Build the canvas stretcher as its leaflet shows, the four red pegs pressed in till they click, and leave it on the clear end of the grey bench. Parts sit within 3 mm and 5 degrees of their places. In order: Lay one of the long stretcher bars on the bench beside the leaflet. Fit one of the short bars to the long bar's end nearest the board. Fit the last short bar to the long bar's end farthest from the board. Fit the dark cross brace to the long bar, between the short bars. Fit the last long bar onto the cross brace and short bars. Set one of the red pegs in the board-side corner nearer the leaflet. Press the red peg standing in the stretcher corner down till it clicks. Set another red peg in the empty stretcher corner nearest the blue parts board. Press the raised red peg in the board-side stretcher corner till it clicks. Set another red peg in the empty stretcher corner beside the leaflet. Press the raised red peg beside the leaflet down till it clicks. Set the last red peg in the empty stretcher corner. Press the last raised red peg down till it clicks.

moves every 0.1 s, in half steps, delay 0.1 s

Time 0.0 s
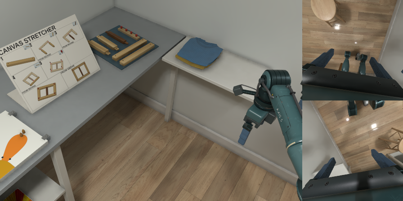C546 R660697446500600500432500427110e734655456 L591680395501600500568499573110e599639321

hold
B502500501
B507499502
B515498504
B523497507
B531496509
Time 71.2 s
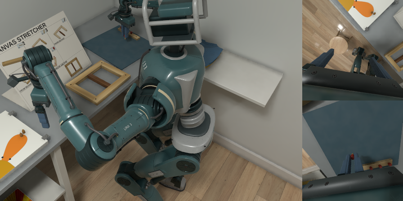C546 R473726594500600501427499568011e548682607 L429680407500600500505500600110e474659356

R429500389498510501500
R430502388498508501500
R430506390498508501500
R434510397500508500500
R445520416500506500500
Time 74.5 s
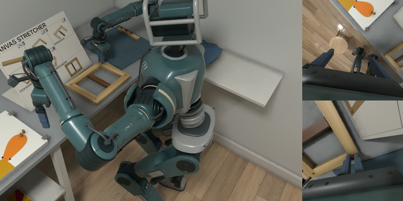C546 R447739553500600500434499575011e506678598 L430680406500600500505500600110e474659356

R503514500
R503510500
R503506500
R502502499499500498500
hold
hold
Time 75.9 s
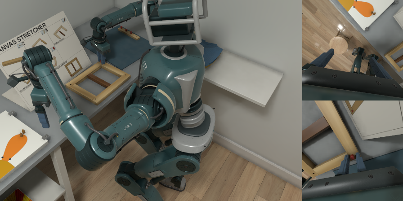C546 R447740553500600500434501575020e507679599 L429680407500600500505500600110e474659356

R500482500
R500476500
R500478500
R500488500
hold
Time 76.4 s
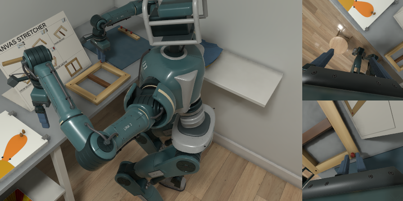C546 R447736553500600500434500575020e507677599 L429680407500600500505500600110e474659356

hold
R500500500500500500480
hold
hold
hold
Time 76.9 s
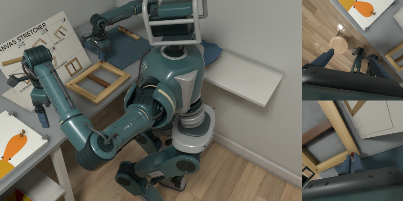C546 R447735553500600500434500575005e507677599 L429680407500600500505500600110e474659356

hold
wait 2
R500508500
R500514500
R500518500
R500518500
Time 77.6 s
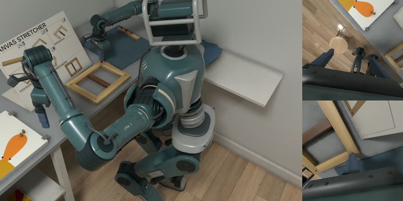C546 R447736553500600500434500575000e507678599 L429680407500600500505500600110e474659356

R500522500
R500526500
R500526500
hold
hold
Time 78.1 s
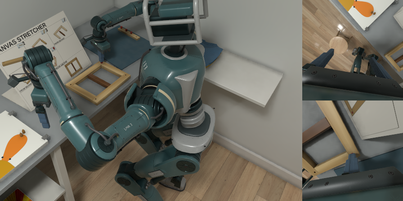C546 R447738553500600500434500575000e507678599 L430680406500600500505500600110e474659356

R500524500
R500530500
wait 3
R501514502
R501498502
R501484502
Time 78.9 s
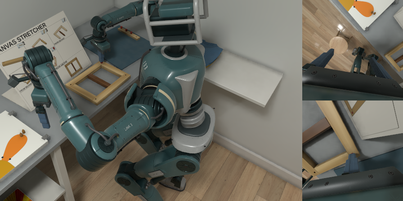C546 R447738553499600500434499575000e507678599 L430680406500600500505500600110e474660356

R503468505
R513452525
R524444551500498500526e547478518
R539452583500496500500e573484527
R550468605500494500500
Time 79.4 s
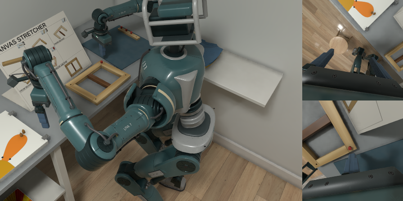C546 R450729558500600500434500575001e512675601 L429680406500600500505500600110e474659356

R557486614499492498500
R556494617499490498500
R556500617500490500500
R557502619502492499500
R559502618502492499500
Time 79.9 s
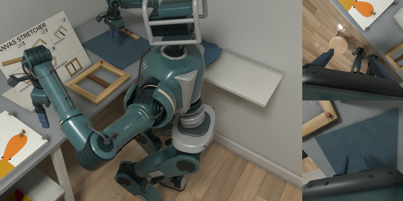C546 R463724588500600499428500570026e535678607 L429680407500600500505500600110e474659356

R556502617500492500500
R554506614500492500500
R552512608502492499500
R544520589
R533528567
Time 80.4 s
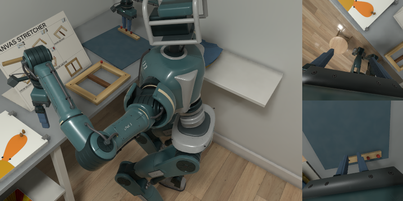C546 R477725618500600499424500565026e550682607 L429680407500600500505500600110e474659356

R519528538
R508524514
R501514502
R498506501
hold
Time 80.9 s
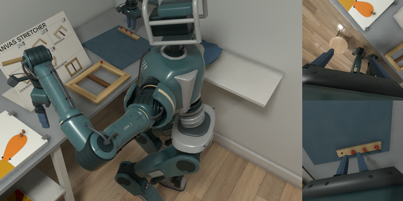C546 R481731628500600500423500564026e553683607 L429680407500600500505500600110e474659356

R500500500
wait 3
R499510498
R499520498501498502500
R500528500
R500530500
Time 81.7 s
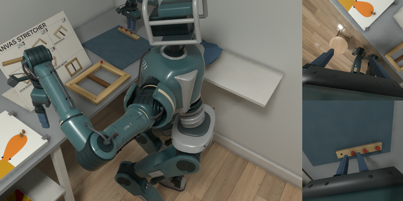C546 R481733628500600500423500564026e554684607 L429680407500600500505500600110e474659356

R500526500
R500518500
R500510500
hold
hold
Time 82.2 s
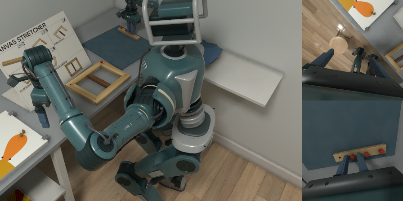C546 R481739628499600501423499563026e554685607 L429680407500600500505500600110e474659356

R500500500502500499474
hold
R500500500500500500500
hold
hold
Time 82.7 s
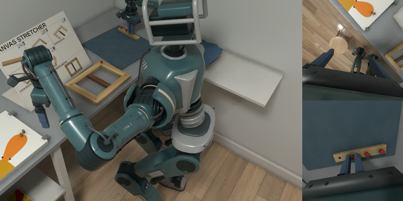C546 R481739628500600501423499563012e554685607 L429680407500600500505500600110e474659356

hold
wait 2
R500488500
R500472497
R498456487
R498448470
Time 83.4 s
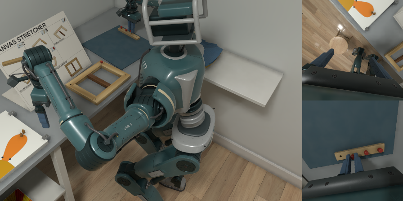C546 R481735627500600501423499564011e554684607 L429680407500600500505500600110e474659356

R498454438499502498500
R496466407499504498500
R495480386500506500500
R495488379498506501500
R497496377497506500500
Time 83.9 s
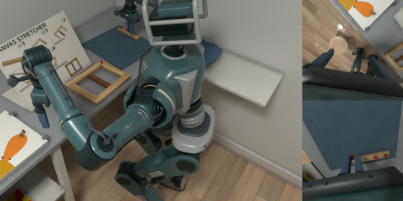C546 R481726606500600502425499566011e555683607 L429680407500600500505500600110e474659356

R495500376497508500500e480488502 Le500502500
R494502374497508500500e468480503
R494498374498508501500e453482504
R497500375499506498500e442482504
R497502375499506498500e428480502
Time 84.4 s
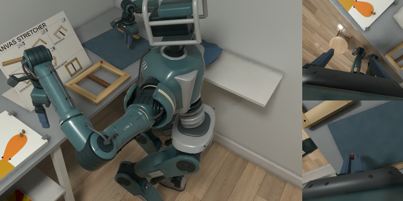C546 R480726577500600501429499570011e549680607 L429680407500600500505500600110e473660356

R494502374498508501500e413476495
R494502374498508501500e404468489
R496506380497506500500
R495512389497504500500
R494522409
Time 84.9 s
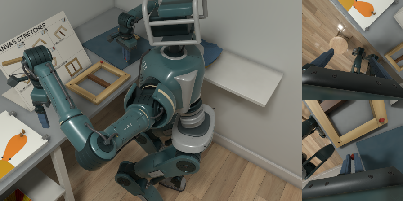C546 R480726545500600501433499574011e526673605 L429680407500600500505500600110e473660356

R497528433498502501500
R499528461
R498524484
hold
R500504500
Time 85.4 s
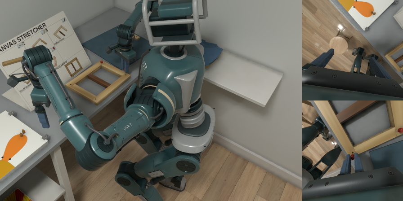C546 R480733530500600500434500575011e510673599 L429680407500600500505500600110e473660356

R500500500
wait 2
R501506502
R501512502
R501512502
R501508502
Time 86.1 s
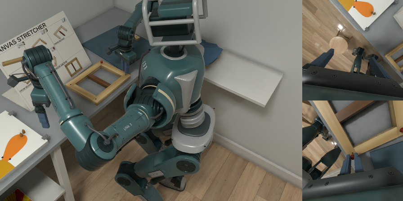C546 R480734530500600500434500575011e510674600 L429680407500600500505500600110e473660356

R500508500
R500508500502500499500
R500510500
R500508500
R500506500
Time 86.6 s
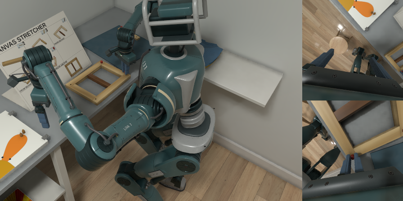C546 R480737530500600500434500575011e509675599 L429680407500600500505500600110e473660356

hold
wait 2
R500508500
R500512500
hold
R500506500500500500510
